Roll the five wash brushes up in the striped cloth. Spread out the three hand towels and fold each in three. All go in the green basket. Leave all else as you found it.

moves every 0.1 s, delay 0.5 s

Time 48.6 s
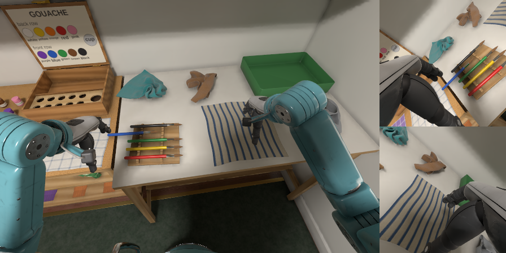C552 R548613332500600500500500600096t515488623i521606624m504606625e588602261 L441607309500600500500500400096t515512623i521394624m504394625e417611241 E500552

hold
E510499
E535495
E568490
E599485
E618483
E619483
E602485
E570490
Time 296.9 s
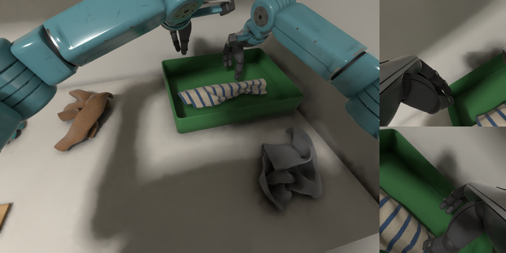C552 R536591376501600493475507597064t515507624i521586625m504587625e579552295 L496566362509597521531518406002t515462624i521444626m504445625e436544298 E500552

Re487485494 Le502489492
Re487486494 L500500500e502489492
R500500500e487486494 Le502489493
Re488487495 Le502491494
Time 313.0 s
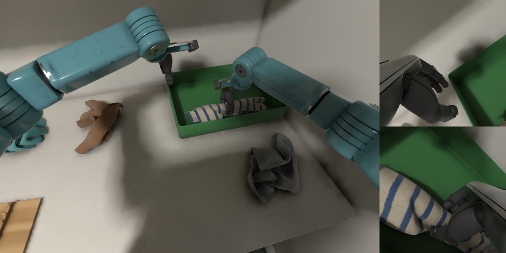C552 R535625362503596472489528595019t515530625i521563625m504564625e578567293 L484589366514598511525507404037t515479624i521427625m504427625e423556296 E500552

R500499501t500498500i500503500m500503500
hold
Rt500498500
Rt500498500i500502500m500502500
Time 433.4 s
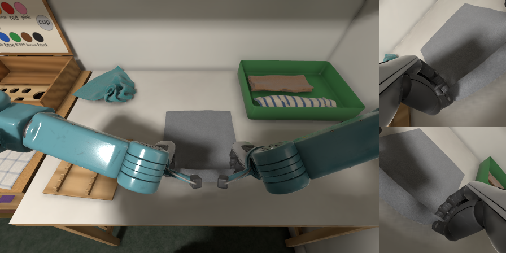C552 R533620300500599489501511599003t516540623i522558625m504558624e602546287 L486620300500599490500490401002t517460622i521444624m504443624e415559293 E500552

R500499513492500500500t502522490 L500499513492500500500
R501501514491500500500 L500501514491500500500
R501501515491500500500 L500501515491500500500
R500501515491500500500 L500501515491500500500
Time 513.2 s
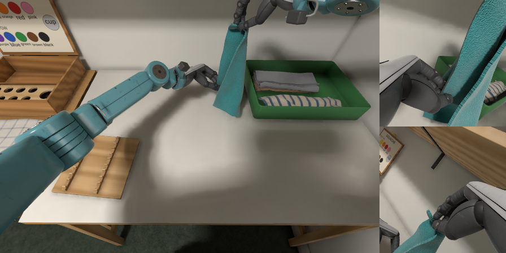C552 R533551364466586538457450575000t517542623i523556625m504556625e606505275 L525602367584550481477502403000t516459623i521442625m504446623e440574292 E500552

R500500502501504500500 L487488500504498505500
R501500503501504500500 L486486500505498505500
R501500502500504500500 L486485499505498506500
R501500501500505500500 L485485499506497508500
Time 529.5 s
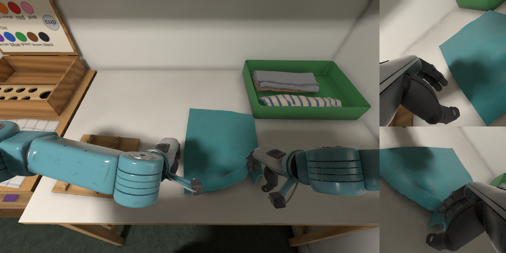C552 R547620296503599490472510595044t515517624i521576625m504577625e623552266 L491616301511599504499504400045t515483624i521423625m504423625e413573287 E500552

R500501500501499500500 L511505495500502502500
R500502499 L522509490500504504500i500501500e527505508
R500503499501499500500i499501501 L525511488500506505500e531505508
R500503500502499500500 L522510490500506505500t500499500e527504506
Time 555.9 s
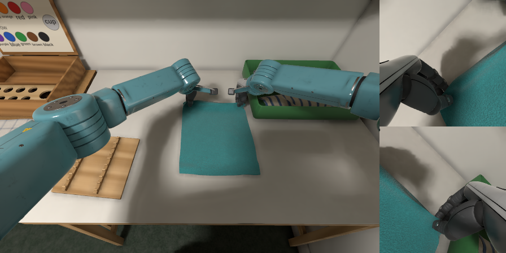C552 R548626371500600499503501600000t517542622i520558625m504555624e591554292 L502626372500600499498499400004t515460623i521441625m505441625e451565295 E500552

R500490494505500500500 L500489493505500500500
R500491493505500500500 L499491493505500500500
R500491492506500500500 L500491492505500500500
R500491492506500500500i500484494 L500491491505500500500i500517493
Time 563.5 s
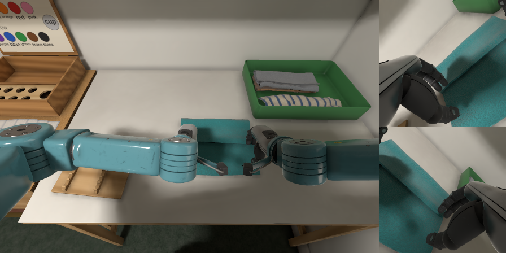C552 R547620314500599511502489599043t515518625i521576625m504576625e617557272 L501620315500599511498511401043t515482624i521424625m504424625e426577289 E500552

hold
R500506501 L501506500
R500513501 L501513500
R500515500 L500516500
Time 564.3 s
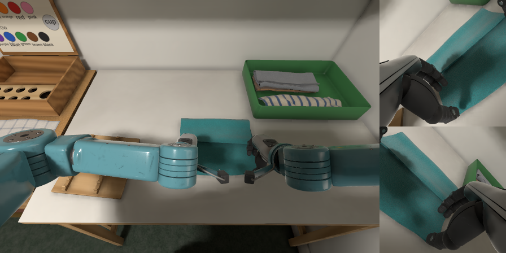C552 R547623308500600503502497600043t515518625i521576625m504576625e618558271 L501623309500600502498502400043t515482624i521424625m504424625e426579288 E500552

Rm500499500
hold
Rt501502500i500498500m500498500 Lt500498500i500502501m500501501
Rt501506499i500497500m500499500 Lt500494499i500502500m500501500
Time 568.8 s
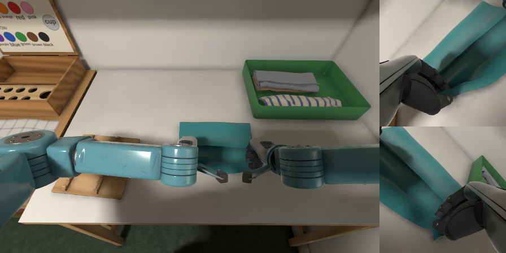C552 R547626309500600499502501600000t517543622i522558625m504558624e617559272 L501626309500600498497498400002t516458622i521442624m504441624e426580287 E500552

R501490509493500500500 L500490508493500500500t502480491m500507497
R500490509493500500500 L500490509493500501500
R500491509493500500500t502520491 L500492510493500501500m501507497
R500494510493500500500 L500494511493500500500
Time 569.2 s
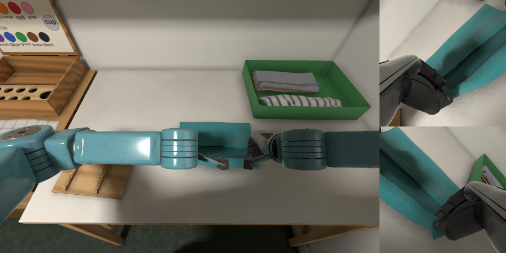C552 R547622310500600492502508600000t516542622i520558625m504557624e617556273 L500622311500600492498492400002t516459622i521442625m504442625e427578289 E500552

R500496511493500500500 L500496511493500500500t502479491
R500498511492500500500i500484493m501494498 L500498511492500500500m500507497
R500500511491500500500 L500500511491500500500
R501501513491500500500 L500500512491500500500
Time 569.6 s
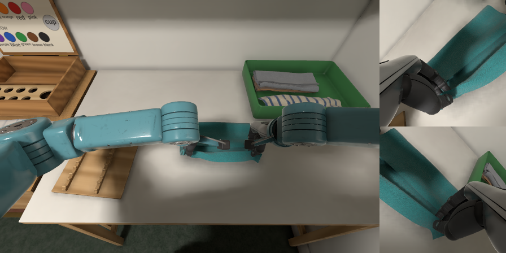C552 R547618314500598482502518598000t516542622i520558625m504557624e616552275 L501618315499598482498482402001t516459623i521443625m504442624e427575290 E500552

R501500514491500500500 L500501513491500500500i499515494
R500501513491500500500e489496511 L501501513491500500500
R500501512491500500500e488496511 L500501513491500500500e509492505
R501502512491500500500 L500502513491500500500m501507497
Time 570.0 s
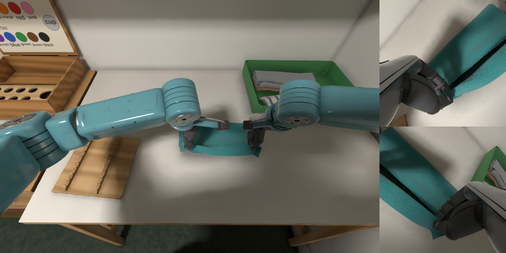C552 R547616317500596472502528596000t516542622i520558625m504557624e614550278 L501616318499596472498472404002t516459623i521443625m504442624e429573292 E500552

R500501512491500500500 L500501512491500500500
R500503510491500500500 L500503510492500500500
R500503509492501500500 L500503509492500500500
R501504508493500500500 L500504508492500500500
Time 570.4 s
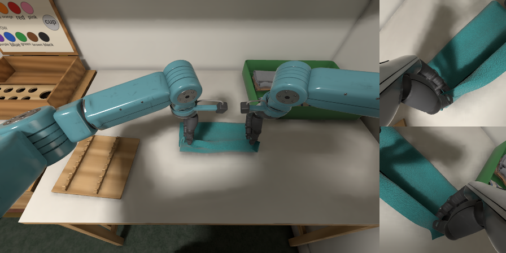C552 R547616323499591457502543590000t517542623i520557625m505557624e609548282 L501616323499590457498457410002t515460623i520443624m504443624e433571293 E500552

R501505508492500500500 L500505508492500500500
R500507508492500500500 L500507508492500500500m500507497
R500508508492500500500m500494497 L500508507492500501500
R500509507492500500500 L500509506493500501500
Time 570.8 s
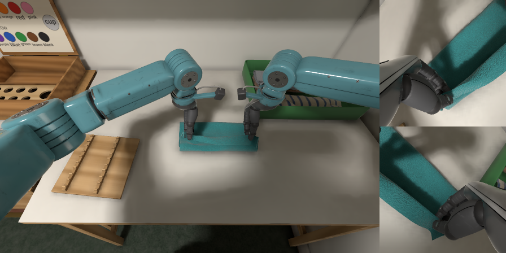C552 R548617327499584445502555584000t517542623i520557625m505557624e604549286 L501617328499584446498446416002t515460623i520443624m505443624e438568295 E500552

R500508506493500500500 L501508506493500500500t503477490
R500506503496500500500 L500505504m500507497
L500502501499500500500
R500500500500500500500
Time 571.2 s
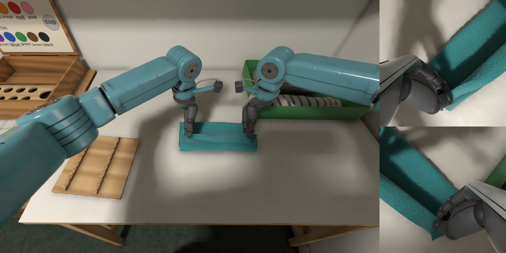C552 R548619330499577436502564577000t517542623i520557625m505557624e598551290 L501619331499576436498435424002t515460623i520444624m505443624e444566295 E500552

Li500515494
hold
hold
R500500503 L500500504e505493502
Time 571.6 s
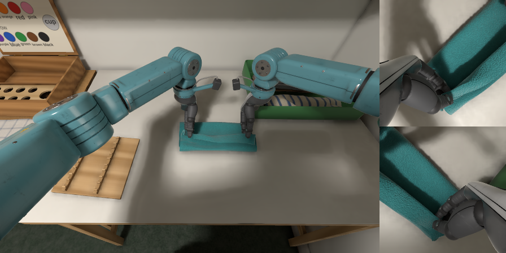C552 R548622332499571430502570571000t517542623i520557625m504557624e592553292 L501622333499571430498429429002t515460623i520444624m504443624e452564295 E500552

R500500507 L500501507e509489503
R500501508 L500500508
R500501507 L500500507
R501500506 L500500506500500500500
R501500505t501518493i500486495m500495498 L500500505
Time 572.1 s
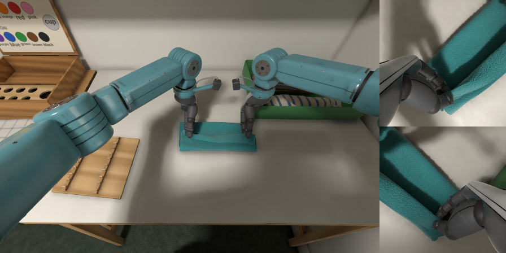C552 R548622332499571430501570571000t517542623i520557625m504557624e592553292 L501622333499571430498430429002t515460624i520444624m504443624e452565295 E500552

R500500503t500514495i500489496m500496499 L500500504t502483493i500511496m500506498e505494500
R500500502501500500500t500512496i500490497m500497499 L500500502501500500500t500496498i501503499m500500499e498495502
R500500501502500500500t499507497i499493497m500498499 L500500501502500500500t500504501i501497501m500497501
R500500501502500500500t499499500i499498499m500501500 L500500501502500500500t500506501i501496501m500496501
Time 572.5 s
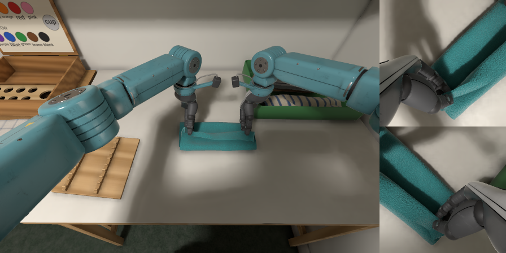C552 R548622335499571430501570571000t517542623i520557625m504557624e589554293 L501622336499571429498429429002t515460624i520444624m504443624e456561296 E500552

R500500500502500500500t498491501i500504500m500505501 L500500501502500500500t499508501i500494501m500495501
R500500501t498492501i500502500m500503501 L500500500502500500500t499505500i500497500m500498500
R500500501502500500500t498488501i500507501m500507501 L500500501t500505500i500495500m500496500
R500499501502500500500t499496500i500502500m500502500 L500500502502500500500t500501500i500498500m500499500
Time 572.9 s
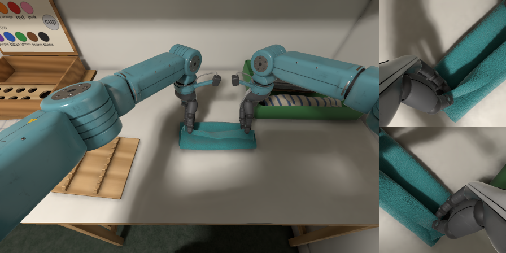C552 R548622336499572430501570572001t517542623i522558625m504557625e588554294 L501622337498571430498430429004t516462624i521444625m504443625e458559296 E500552

R500498501504500500500t500493500i500507500m500506500 L500498502505500500500t500505500i500494500m500494500
R500498502506500500500t500499500i500501500m500501500 L499497502507500500500t500502500i500498500m500498500
R500496503508500500500t500494500i500506500m500506500e510493497 L500496502507500500500t500507500i500494500m500493500e484497503
R500495504508500500500t500498500i500502500m500502500 L501495503507500499500t500502500i500499500m500498500e486495503
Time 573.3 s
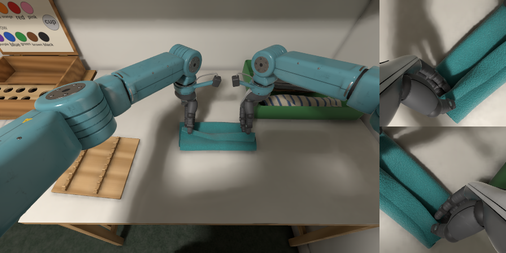C552 R548622337499573432501568573011t515534624i521560625m504561626e589553293 L501622337498574432499432426016t515469625i521438625m504438626e456559296 E500552

R501494504508500500500t500493500i500507500m500507500 L500494504508500499500t500506500i500494500m500494500
R500494504507500500500t501493500i500507500m500507500 L499494505507500500500t500506500i500494500m500494500
R500496503504500500500 L500496503504500500500i500494500
Ri500503500
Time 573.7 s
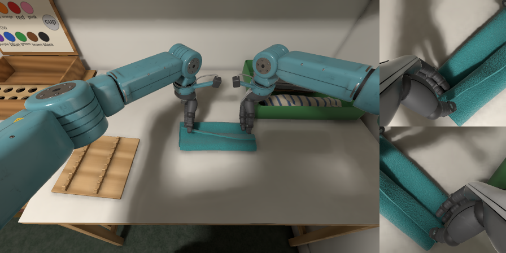C552 R548621338499578437501563578023t515528624i521565625m504565626e592553293 L501621339498578438498438422024t515473625i521434625m504434626e452559297 E500552

hold
Rt500499500 L500500500500500500500
hold
R500498501503500500500t500498500i500502500m500502500 L500498502503500500500t501502500i500498500m500498500
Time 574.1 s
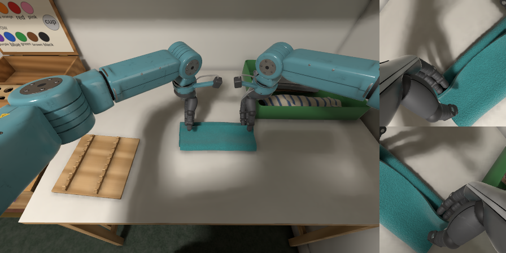C552 R548619340499584446501554584037t515521624i521573625m504573626e595550291 L501619341499584446498446416037t515479625i521427625m504427626e446558298 E500552

R500495504506500500500t500499500i500501500m500501500 L500495504506500500500t501500500i499500500m501500500
R501494504508501500500t500497500i500503500m500503500 L500494504508500500500t500503500i500497500m500497500
R500494502508500500500t500499500i500501500m500501500 L500494502508500500500t500501500i500500499m500500499
R500494499509500500500t500497500i500503500m500503500 L500494499509500500500t500504500i500497500m500497500
R500494497511500499500t500499500i500501500m500500499 L500494497510500499500t500501500i500499500m500499500
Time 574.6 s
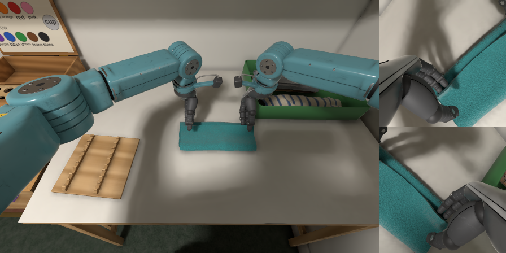C552 R548619340499585447501553585041t515519624i521575625m504575626e596550291 L501619341499585447498447415041t515481625i521425625m504425626e446558298 E500552

R500495494512500500500t500497500i500503500m500503500 L500495494511500499500t500503500i500497500m500497500
R500496492511500500500t500499500i500501500m500501500 L500496491512500500500t500501500i500499500m500499500
R500497490511500500500t500497500i500503500m500503500 L500496490512500500500t500503500i500497500m500497500
R500498488511500500500 L500497489511500500500
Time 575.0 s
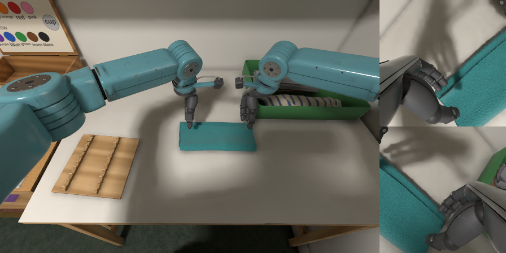C552 R548616342499590457501543590046t515517624i521577625m504577626e599549289 L501617342499591457498457410044t515483625i521423625m504423625e442557298 E500552

R500500487512500500500 L499500488511500500500
R500502487512500500500e511501490 L499502487512500500500
R499505485512500500500 L500505485512500500500
R499507483513500499500 L500508483513500500500
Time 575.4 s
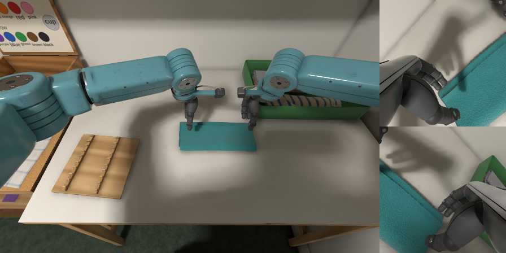C552 R548614340500596473502527596050t515514624i521579625m504580625e605548286 L501615340500597474498474404049t515485625i521421625m504421625e435557298 E500552

R500511481513500499500 L500511481513500500500e496508498
R500512481512500500500 L500512480512500500500
R499509486509500500500 L499509486508500500500
R500504493504500500500 L500504494
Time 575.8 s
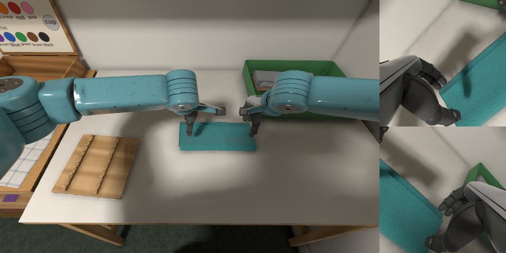C552 R548615335500600491502509600054t515513624i521581625m504581625e611548281 L501615336500600491498491400053t515487625i521419625m504419625e430558297 E500552

L500501499501500500500
hold
R500500501
hold
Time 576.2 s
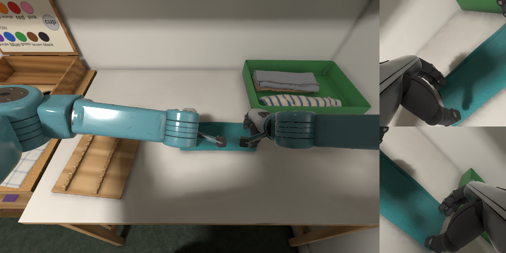C552 R548619328500600509502491600054t515512624i521581625m504581625e614553276 L501619328500600510498510400053t515487625i521419625m504419625e428561296 E500552

R500504500 L500504500
R500509500 L500510500
R500513499 L500513500
R499513499 L500513500
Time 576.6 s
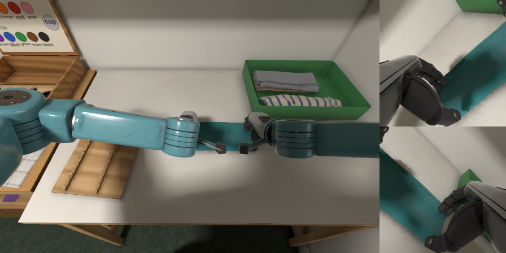C552 R548620327500599511502489599054t515512624i521581625m504581625e615555275 L501620328500599512498512401053t515487625i521419625m504419625e428562296 E500552

R500512499 L500512499
R500511500e498502501 L500511499
R500509500 L500508500
R500505500t500502500i500499500m500499500 L500506500t500498500i500501500m500501500
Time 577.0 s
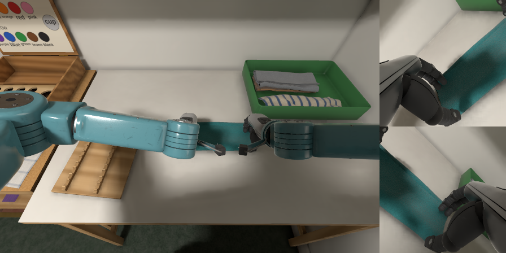C552 R548622327500599511502489599054t515512624i521581625m504581625e615556275 L501622328500599511498511401053t515487625i521419625m504419625e428563295 E500552

R500504500t500504500i500498500 Lt500496500i500502500
Rt500501500i500499500 Lt500499500i500501500
R500502500500500500500t500501500 Lt500498500i500501500
Rt500509499i500494500m500497500 Lt501489499i500508500m500504500
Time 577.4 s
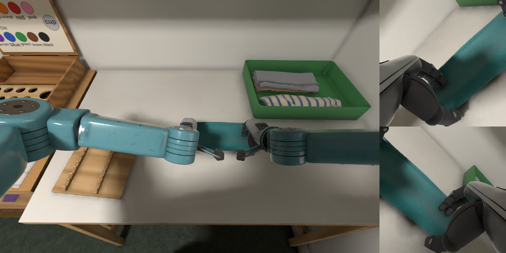C552 R547627327500599511502489599054t515512624i521581625m504581625e614558276 L501627328500599512498512401053t515487625i521419625m504419625e428567294 E500552

Rt500503500i500497500 L500502499500500500500t501479496i500514498m500507499
R500501499500500500500t500503500i500495500m500495500 Lt502474494i500518497m500510498
Rt500501500i500495500m500495500 Lt501480494i500516497m500511498
Rt500503500i500495500 Lt501490497
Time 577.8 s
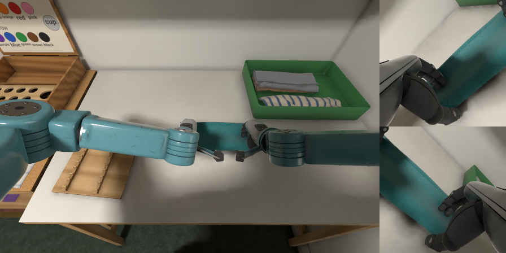C552 R547628327500599512502488599051t515515624i521581625m504581625e613559276 L501628328500599512498512401051t515485625i521419625m504419625e428567294 E500552

Rt500503500i500495500m500495500 L500502499500500500500t500497500m500506500
R501502500500500500500t500503500i500495500m500495500 Lt499502502i500503500
Rt500503500i500494500 Lm500503501
Rt500504500i500494500m500495500 Lt499501501
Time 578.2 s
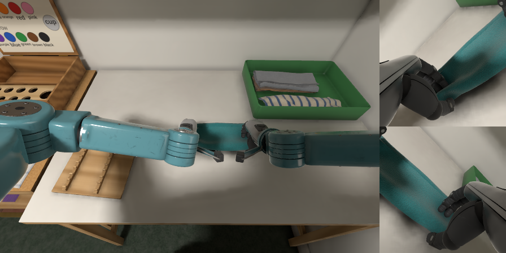C552 R547628327500599513502487599043t515519624i521577626m504578625e613559276 L501628328500599513498513401018t516463621i521433624m504427624e428567294 E500552

Rm500495500 L500503499500500500500i500502500m500503500
R500502499500500500500t500504500i500494499m500495500
Rt500504500i500494499m500495500 Lt500494498i500505499m500505499
Rt500505500i500494500m500495500 Lt501492498i500506499
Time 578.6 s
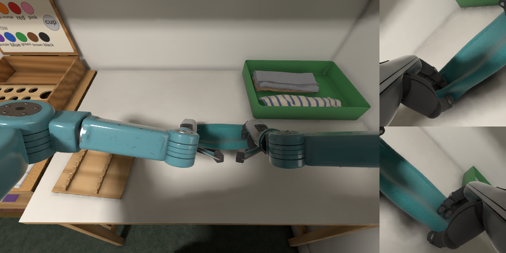C552 R547628327500599514502486599036t515522624i521573626m504573625e614559276 L501628328501599513498513401013t516463621i521436624m504432624e428567294 E500552

Ri500494500m500494500 L500502499500500500500t501485495i499511497m500508498
R501503499500500500500t499505500m500494500 Lt502483494i499512496m500508498
Rt499505499i500494499m500494499 Li499512496m500507498
Rt499505499m500494499 Lt501484493i500512496m501507498
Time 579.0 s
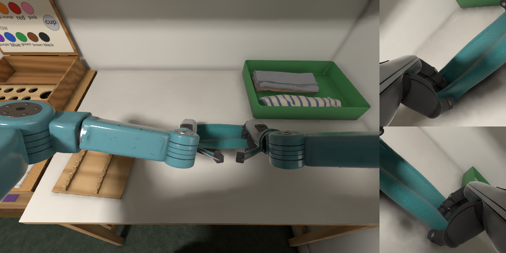C552 R547628327500599514502486599030t516524624i521569626m504569625e614559276 L501628328501599514498514401014t516464622i521437624m504433624e428568294 E500552

R501503498t499504500i500495500m500494500 L499503500500500501500t501483493i500513496
Ri500495500m500495500 Lm500507498
R501503499500500500500t500504500i500494499m500497499 L499503499500500500500m500508498
Rt500506500i500494499m500499499 Lt501482493i499513495
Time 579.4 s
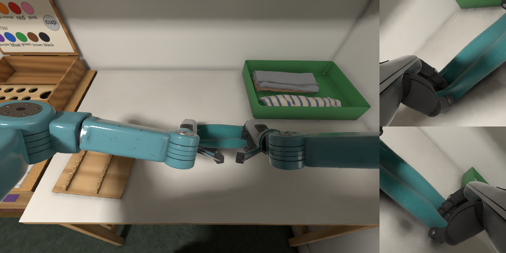C552 R547628327500599515502485599021t516528625i521564626m504565626e614559276 L501628328501599515498515401008t516461622i521439624m504436624e428568294 E500552

Rt500507499i500492499 Li499514495
Rt500508498i499493498m501496499 Lt501481492m500508497
Rt501519494i499486495m501492498
Rt502528489i498480491m501489496
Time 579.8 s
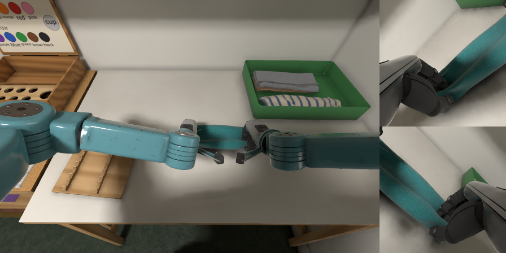C552 R547628327500599515502485599015t515531625i521561626m504561626e614559276 L501628328500599515498515401007t516461622i521440624m504437624e429568294 E500552

Rt503528489i498481492m500489496 L499503500500500501500
hold
R501503499t503526489 Lm501508497
Rt503527489
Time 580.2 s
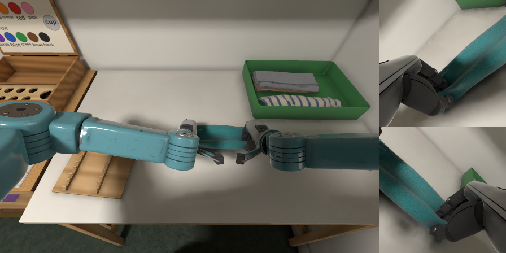C552 R547628327500599516502484599012t516532625i521559627m504560625e614560275 L501628328501599516498516401007t516461622i521440624m504438625e428568294 E500552

Ri501483493
R501497500 L499497501
R501489501500501499500 L499489502500500500500e498491504
R501482503501501500500i503482493 L499483504501500500500i500514495
R501480506502500500500m501490496 L499480506
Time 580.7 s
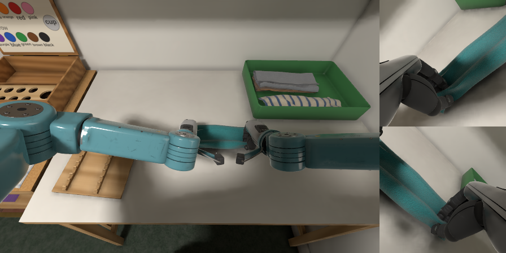C552 R547628327500599516502484599007t514535625i518555625m503559626e614560275 L501628328500599516498516401006t516461622i521441624m504438624e429568294 E500552

R501479508501498500500i500482492 L501479506501498500500
R501479510501496500500t501529488i494485493e504485500 L502479507501496500500t501481492m500507497
R503479513501495500500m501490495 L504479508501495500500
R505479517501495500500 L505479509501495500500i498514494
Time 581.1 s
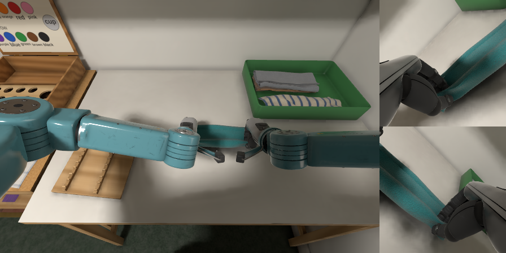C552 R547624327500599516502484599006t513535625i517555625m503558625e614559275 L501624328500599516498516401005t516460622i521441624m505440624e428566294 E500552

R505480520501495500500i494484493 L506480510501495500500e511488504
R504481521501494500500 L505481512502495501500
R504482523502494500500 L504482513502495500500t502481492
R503484523502495500500i491486493m500489495 L503484513501495500500
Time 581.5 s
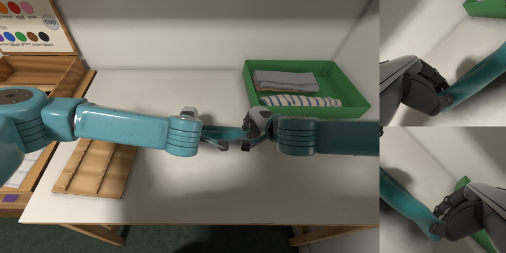C552 R548616330500598518500482598006t518534625i527552625m504557626e616554275 L501617330500598518501518402005t517460622i522441625m505440624e429562296 E500552

R502485523501496501500 L502485514501496500500
R500487523501497501500 L501487516501497500500
R499487524501498500500i497482492e492491509 L499488517501498500500
R499488525501498500500e491491510 L498488518501498500500
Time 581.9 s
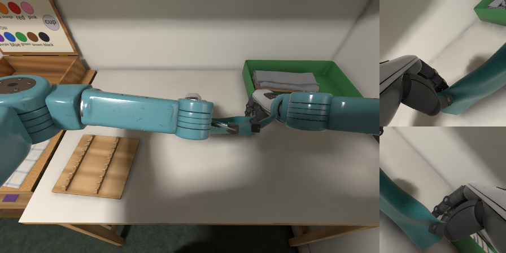C552 R550607340498598519491481598005t519534625i529552625m505557626e617548275 L504607336498598520509520402005t516460622i520441625m504440624e433557298 E500552

R499488526501498500500e490493510 L498488520501498500500
R499490526501498500500e490495510 L497490521501498501500
R498489527502498500500e488495511 L496490523502498501500
R497490528502498500500e486495512 L495490524502498500500
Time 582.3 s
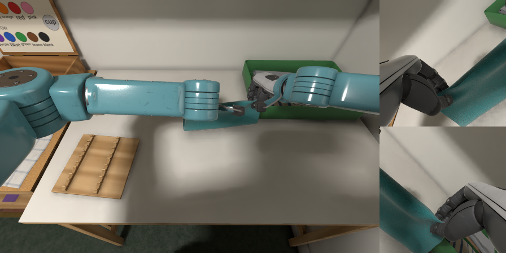C552 R550601350497598521486479597005t516535625i521554626m504556625e616545276 L504601342497598521514521403005t516460622i520441625m504440624e436555299 E500552

R496490529 L495490526501497500500
R496492529501498500500 L494491527
R495493530501498500500 L493492528501498500500
R494493531501498500500 L493493529502498500500e507493501
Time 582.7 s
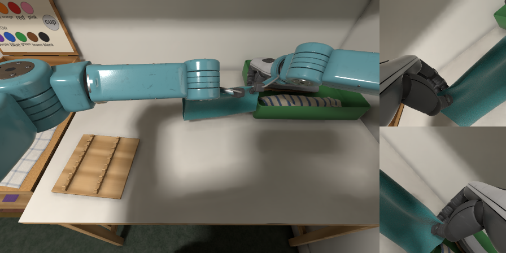C552 R549596361496598522482478596005t514535625i517554625m504556625e612542280 L504596351496597522517522404004t516460622i520441625m504440624e438551299 E500552

R493493532 L492494531502498500500
R493494533502499500500 L491494532501498500500
R492496534502498500500 L491495533501498500500
R491498534501498500500 L490497533502498501500
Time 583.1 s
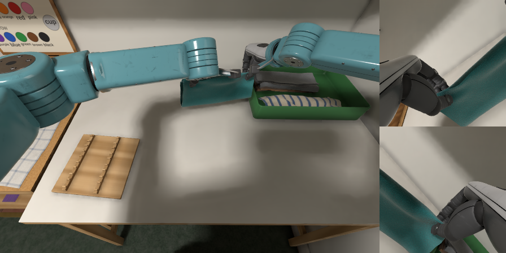C552 R547592373495597523479476595005t514535625i517554625m504556625e605540286 L502592362495597523520523405004t516460622i520441625m504440624e440549300 E500552

R494499524501499500500 L492498524
R498500510 L496499511501499500500
R501500502501500500500
hold
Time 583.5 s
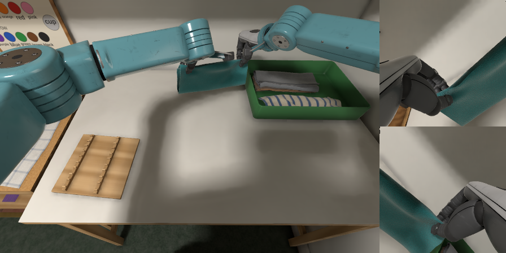C552 R543589387494597524477475594005t514535625i517554625m504556625e595540292 L499589375494597524523524406004t515460622i520441625m504440624e444547300 E500552

hold
hold
hold
hold
